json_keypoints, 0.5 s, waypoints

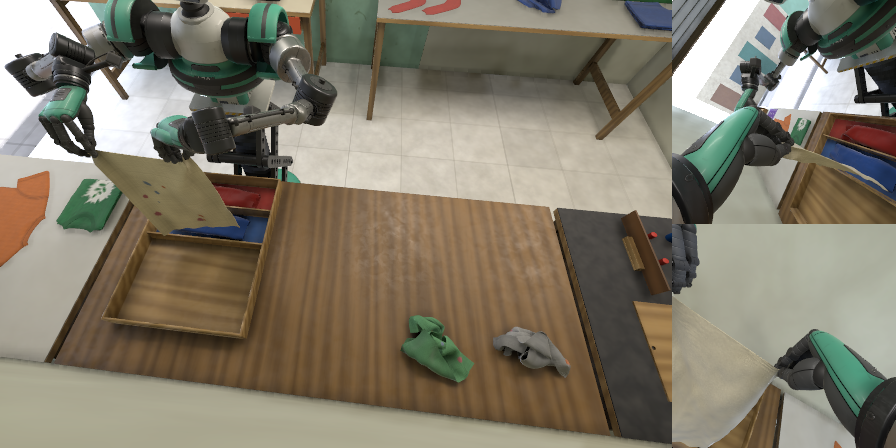R 488 -113 438, 48 17 -86, 87 7 49, 0, tips 13 47 123, 22 51 126, 2 47 125, -13 47 121, -28 49 110. L 481 113 450, 2 -37 -93, 59 76 -29, 0, tips 15 -47 123, 23 -54 127, 3 -50 127, -13 -47 121, -27 -49 110. Base. Camera 892 493 962, -47 -5 -88, -12 99 1
{"right": {"points": [430.7, -132.9, 542.1, 479.1, -113.7, 433.5, 496.5, -112.4, 443.3], "thumb": [13.3, 47.2, 123.0], "index": [22.1, 51.3, 126.0], "middle": [2.3, 47.1, 124.9], "ring": [-13.0, 47.4, 121.2], "little": [-28.0, 49.4, 109.6]}, "left": {"points": [479.3, 156.9, 561.7, 487.2, 120.5, 447.2, 475.5, 105.3, 452.9], "thumb": [14.6, -47.3, 123.1], "index": [23.1, -54.3, 126.8], "middle": [2.6, -49.9, 127.0], "ring": [-12.9, -46.6, 121.2], "little": [-27.1, -48.6, 109.6]}, "base": [0.0, 0.0, 0.000]}

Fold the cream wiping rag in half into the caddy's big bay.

{"right": {"points": [430.8, -132.0, 542.3, 479.3, -112.8, 433.8, 496.7, -111.5, 443.6], "thumb": [19.1, 75.1, 107.9], "index": [18.7, 30.4, 116.0], "middle": [4.6, 38.6, 119.9], "ring": [-13.0, 47.2, 121.1], "little": [-27.9, 49.4, 109.6]}, "left": {"points": [479.2, 158.0, 561.6, 487.2, 121.5, 447.1, 475.5, 106.4, 452.9], "thumb": [19.4, -76.0, 106.7], "index": [18.9, -32.7, 116.9], "middle": [4.8, -37.9, 120.5], "ring": [-12.9, -46.4, 121.1]}}
